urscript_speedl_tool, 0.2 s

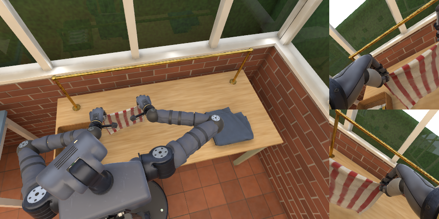R -129 989 597, -25 91 32, -32 -39 86, 0, tips 14 36 125, 19 49 125, 5 49 126, -13 47 122, -27 49 110. L -328 988 520, 1 91 41, 25 40 -88, 0, tips 15 -36 125, 20 -49 125, 4 -49 125, -13 -47 122, -28 -49 110. Base. Camera 1273, 3 87 50, 100 -3 0

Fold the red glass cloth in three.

speedl(in_tool([0.048, 0.114, -0.069, -0.13, 0.09, -0.10]), a=5) # right
rq_move(255) # right
set_thumb([0.000, 0.000, 0.000]) # right
set_index([0.000, 0.000, 0.000]) # right
set_middle([0.000, 0.000, 0.000]) # right
set_ring([0.000, 0.000, 0.000]) # right
set_little([0.000, 0.000, 0.000]) # right
speedl(in_tool([-0.030, -0.092, -0.090, 0.18, 0.00, -0.06]), a=5) # left
rq_move(255) # left
set_thumb([0.000, 0.000, 0.000]) # left
set_index([0.000, 0.000, 0.000]) # left
set_middle([0.000, 0.000, 0.000]) # left
set_ring([0.000, 0.000, 0.000]) # left
set_little([0.000, 0.000, 0.000]) # left
set_base([0.000, 0.000, 0.00])
